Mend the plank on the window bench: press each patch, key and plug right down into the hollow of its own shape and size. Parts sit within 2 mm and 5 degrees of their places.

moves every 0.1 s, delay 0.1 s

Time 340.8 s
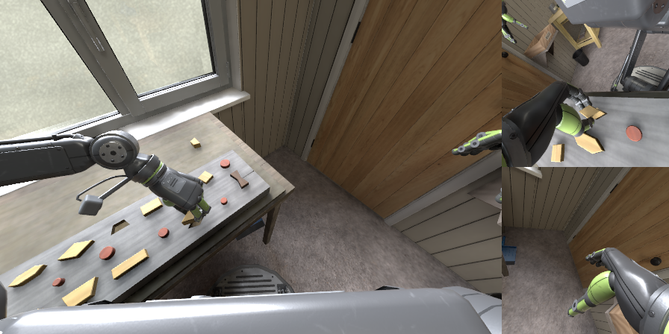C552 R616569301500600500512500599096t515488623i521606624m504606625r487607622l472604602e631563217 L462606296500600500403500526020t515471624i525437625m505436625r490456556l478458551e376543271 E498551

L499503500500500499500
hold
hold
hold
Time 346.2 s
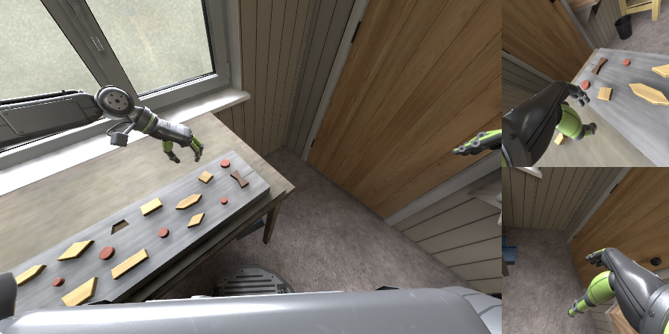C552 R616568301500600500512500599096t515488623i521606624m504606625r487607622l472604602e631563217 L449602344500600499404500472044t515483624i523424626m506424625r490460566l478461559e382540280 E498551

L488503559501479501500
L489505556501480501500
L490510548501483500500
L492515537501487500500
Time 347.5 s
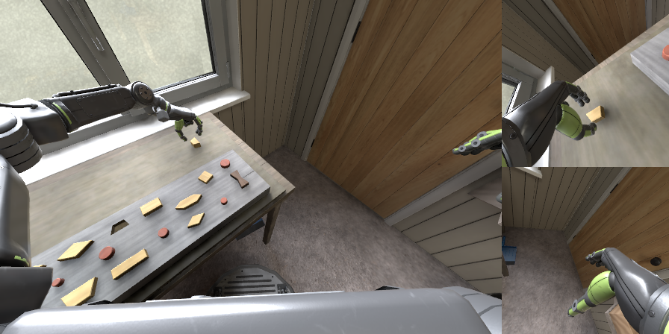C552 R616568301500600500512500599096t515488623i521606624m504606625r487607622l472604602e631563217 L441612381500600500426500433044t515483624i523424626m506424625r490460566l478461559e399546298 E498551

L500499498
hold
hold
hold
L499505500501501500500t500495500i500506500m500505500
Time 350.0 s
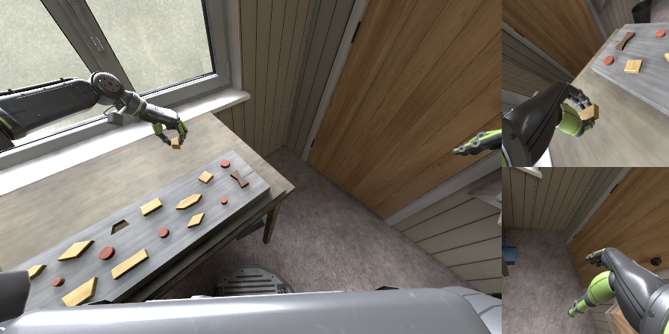C552 R616568301499600500512500599096t515488623i521606624m504606625r487607622l472604602e631563217 L433602358499600501405500470019t515473624i524439626m505438625r490460558l479460553e386543285 E498551

L479500439499532500500r500499499l500499499
L479500439499532500500
L479501439499532500500
L478502440499532500500r499499499l500499499
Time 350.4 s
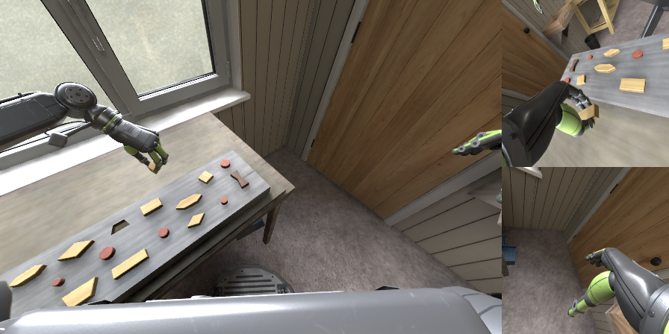C552 R616568301500600500512500599096t515488623i521606624m504606625r487607622l472604602e631563217 L424602331500600501401500517019t515473624i524439626m505438625r490459557l478459552e376545271 E498551

L478501440499531500500e487502468
L479502441499531500500
L481503445499529500500
L483506451499526500500
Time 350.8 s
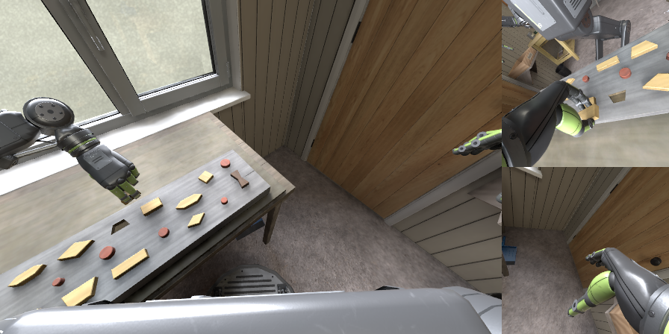C552 R616568301500600500512500599096t515488623i521606624m504606625r487607622l472604602e632563218 L416602305500600501420499560019t515473624i524439626m505438625r490458556l478458551e370547257 E498551

L487510464499519500500
L491512477499512500500
L495511488499507500500
L498508497
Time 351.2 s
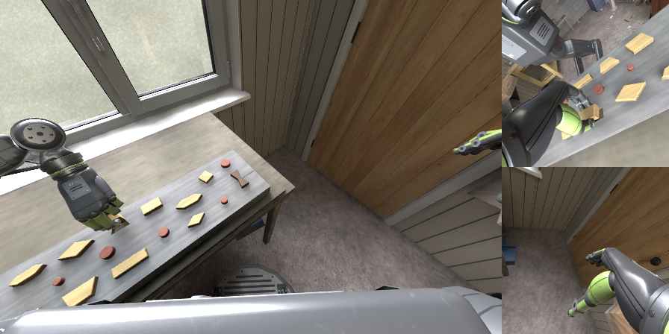C552 R616568301500600500512500599096t515488623i521606624m504606625r487607622l472604602e632563218 L411607291501600501437500578019t515473624i524439626m505438625r490458556l478458551e368551247 E498551

L500504500499500500500
hold
hold
hold
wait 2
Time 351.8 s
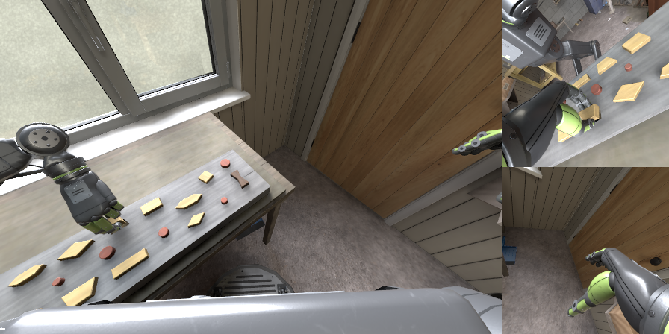C552 R616568301500600500512500599096t515488623i521606624m504606625r487607622l472604602e632563218 L411608291501600500438500578019t515473624i524439626m505438625r490458556l478458551e368551247 E498551

L500500502
hold
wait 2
L501503500500496499500
L501506500499492498500
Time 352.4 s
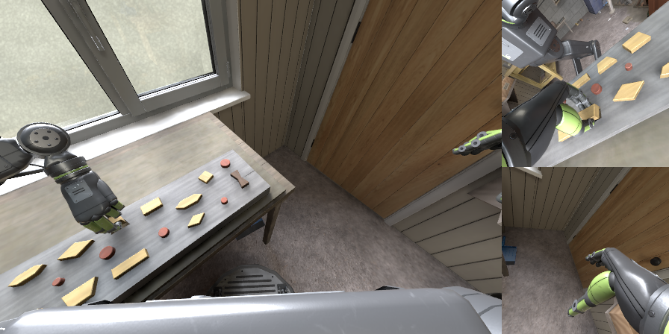C552 R616568301500600500512500599096t515488623i521606624m504606625r487607622l472604602e632563218 L411608291501600500438500578019t515473624i524439626m505438625r490458556l478458551e368551247 E498551

L500507500t503466486r500499500
L500507500
L500507501
L500507501
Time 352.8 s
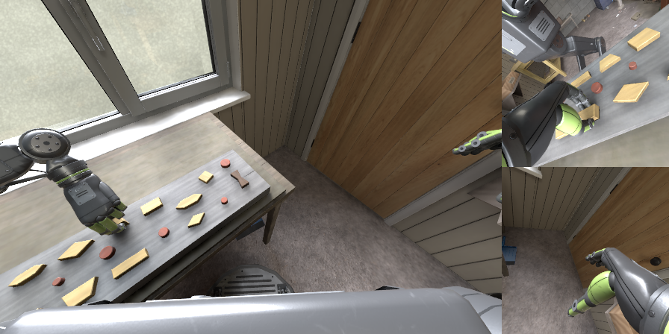C552 R616568301500600500512500599096t515488623i521606624m504606625r487607622l472604602e632563218 L411611291503600499432502574019t514473624i524439626m505437625r490457556l478458551e368552246 E498551

L500508501
L500510501
hold
hold
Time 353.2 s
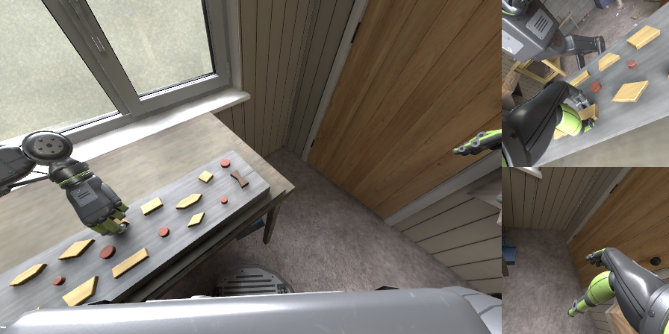C552 R616568301500600500512500599096t515488623i521606624m504606625r487607622l472604602e631563218 L411612291502600500432502574019t514473624i524439626m505438625r490457556l478458551e367552246 E498551

L500506502t503473491i498514495m500512495
L500504502t501491498i499505499m500504499
L500502502t500501500i500499500m500499500
L500499501t499503500i499497500m500497500
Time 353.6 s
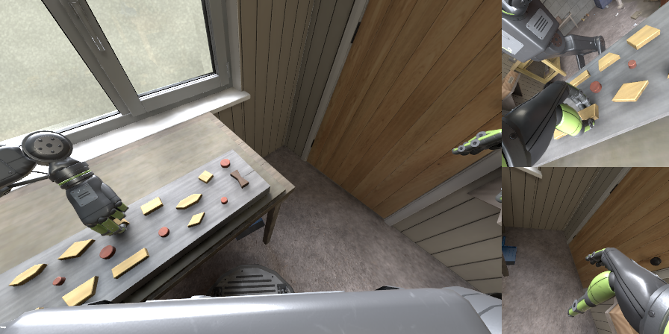C552 R616568301500600500512500599096t515488623i521606624m504606625r487607622l472604602e631563218 L411612291502600500432502574021t515473624i524438626m506437625r490457556l478458551e367552246 E498551

L500493501t499505500i500496500m500496500
L500487501t500504500i500492499m500494500r500502503l501502502
L497487504501499501500t500501500i500494499m500496500r500503504l500501503
L494490507502499503500t501499500i500497500r500502506l501502506
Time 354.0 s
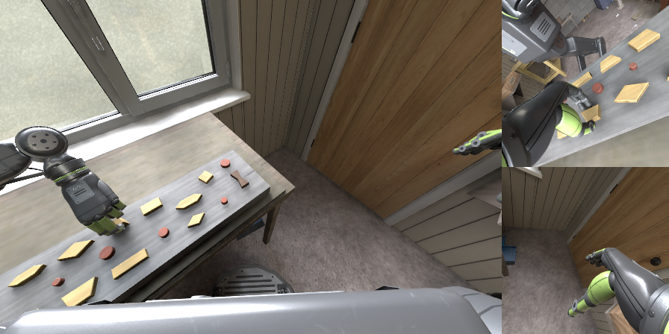C552 R616568301500600500512500599096t515488623i521606624m504606625r487607622l472604602e632563218 L411610291503600500432502574030t514478624i524434626m506433625r490458557l478458551e368552245 E498551

L491495510503500505500l500501503
L490500512503500506500t500499500m501500500l501502503
L493505508t500499500r500500502l501501503
L498509503r500500502
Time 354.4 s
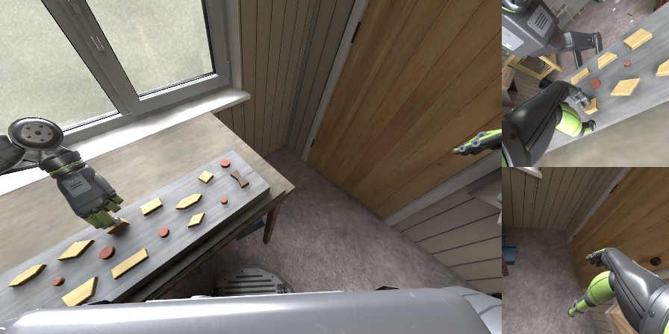C552 R616568301500600500512500599096t515488623i521606624m504606625r487607622l472604602e632563218 L407608296495600504432494573031t515477624i524430626m506431625r490460563l479461557e368551247 E498551

L500512500r500500502
L499516501m500499502r500500502l500500501
L498519502m500497503
L498521503i500497501m500494505
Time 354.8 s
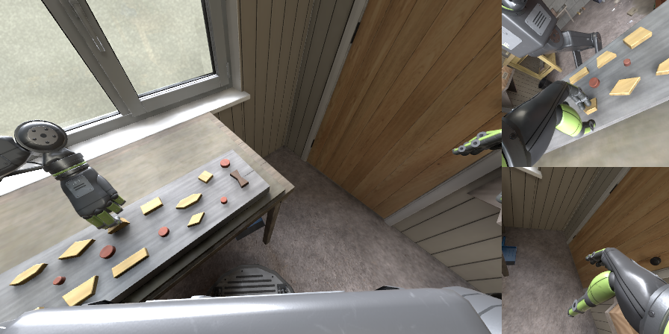C552 R616568301499600500512500599096t515488623i521606624m504606625r487607622l472604602e631563219 L407609296496600503432495573026t515476624i524434625m506436621r490460565l479461559e367551248 E498551

Li500495501m500491506
Li499493502m500488507
L497518503m500487507
L497514501i500492503m500489505
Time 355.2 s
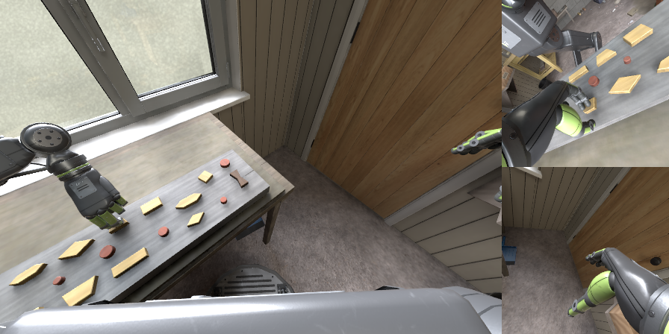C552 R615568301499600500512500599096t515488623i521606624m504606625r487607622l472604602e631562219 L407611296497600503432496573027t515476624i523434624m506434624r490460566l479461559e367552249 E498551

L498512501t500506500i500485502m500482504
L498498501t500518500i500470501m500469503
L498482501t500526500i500457498m500456500
L501468500499500499500i500472497m500459495e500492497
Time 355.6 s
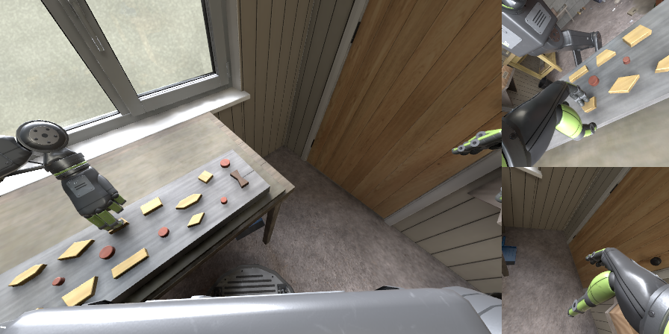C552 R616568301500600500512500599096t515488623i521606624m504606625r487607622l472604602e632562218 L407609296496600503432495573059t515487625i523413626m506413628r490460566l479461559e368551248 E498551

L503460501498500497500i500496499m500492497e501490501
L506460503498500497500i500508502m500510500
L508464505498500498500m500515502
L508473506i501504501
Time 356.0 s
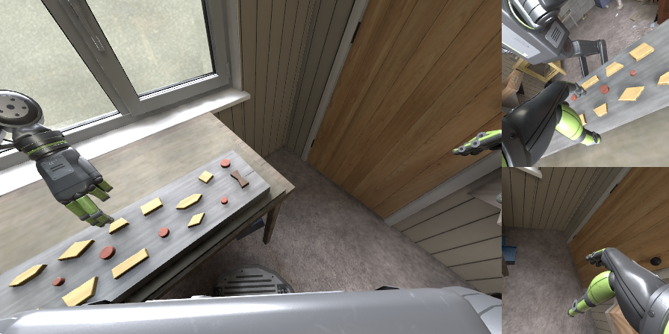C552 R616568301500600500512500599096t515488623i521606624m504606625r487607622l472604602e631563218 L409592297500600501432499573089t515503624i523401625m506398625r490460566l479461559e368548249 E498551

L506484504
L503493502
L500498501
hold
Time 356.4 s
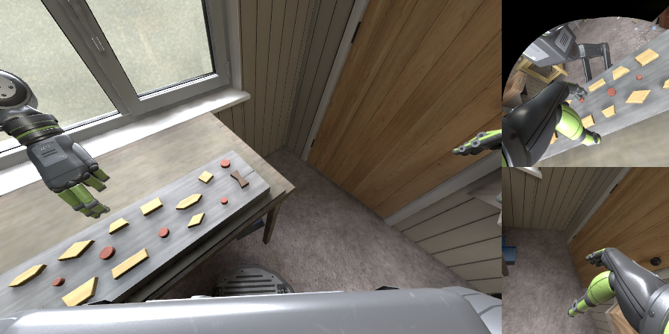C552 R616568301500600500512500599096t515488623i521606624m504606625r487607622l472604602e631563218 L411586298500600500432500573085t515503624i524403625m506403625r490460566l479461559e369546251 E498551

hold
E502500
E514498
E538495
E569492
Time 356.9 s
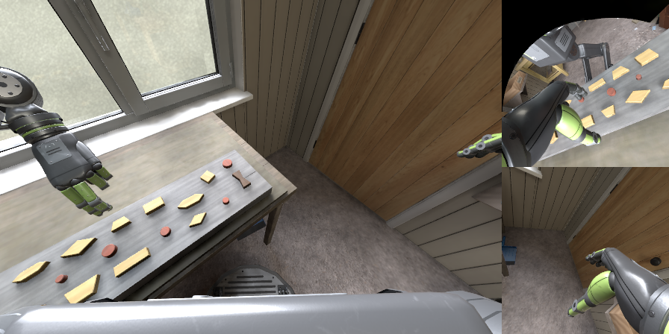C552 R618568297500600500515500599096t515488623i521606624m504606625r487607622l472604602e631563213 L413586301500600500434500575085t515503624i524403625m506403625r490460566l479461559e370546256 E499551

E600488
E626485
E644483
E654482
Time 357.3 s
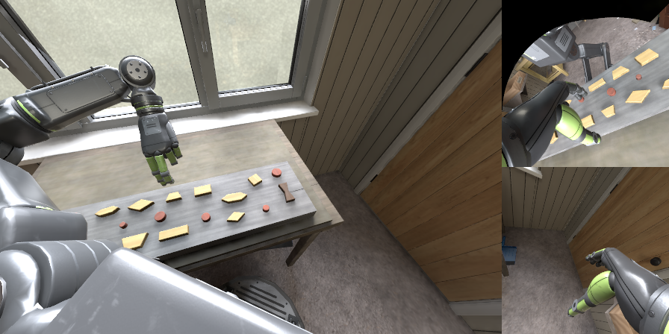C548 R635569241500600500556500583096t515488623i521606624m504606625r487607622l472604602e611564159 L451587331500600500472500596085t515503624i524403625m506403625r490460566l479461559e392547309 E525548

E654482
E645483
E627485
E601488
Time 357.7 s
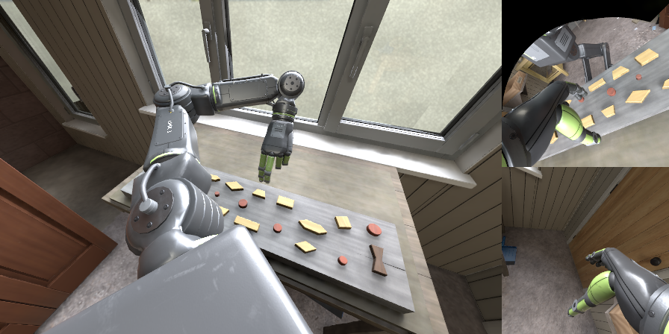C544 R612571156500600500595500531096t515488623i521606624m504606625r487607622l472604602e544565106 L523589340500600500537500593085t515503624i524403625m506403625r490460566l479461559e463549358 E563543

E568492
hold
hold
hold
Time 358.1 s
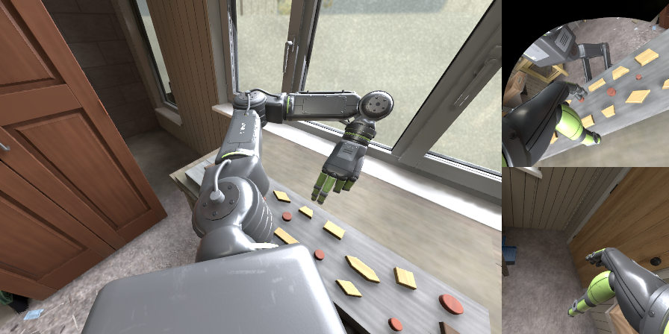C542 R586571126500600500600500502096t515488623i521606624m504606625r487607622l472604602e506566099 L554590329500600500562500578085t515503624i524403625m506403625r490460566l479461559e502550364 E579541

hold
hold
hold
hold
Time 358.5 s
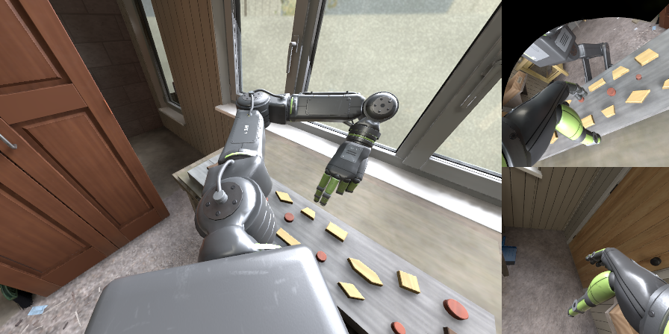C542 R585571126500600500600500501096t515488623i521606624m504606625r487607622l472604602e505566099 L555590328500600500563500578085t515503624i524403625m506403625r490460566l479461559e503550364 E580541

hold
hold
hold
hold
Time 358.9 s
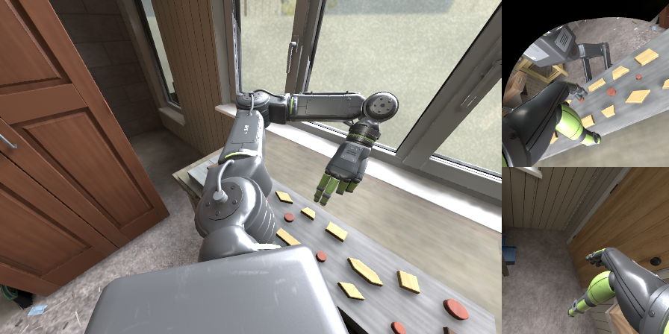C542 R585571126500600500600500501096t515488623i521606624m504606625r487607622l472604602e505566099 L555590328500600500563500577085t515503624i524403625m506403625r490460566l479461559e503550364 E580541

done
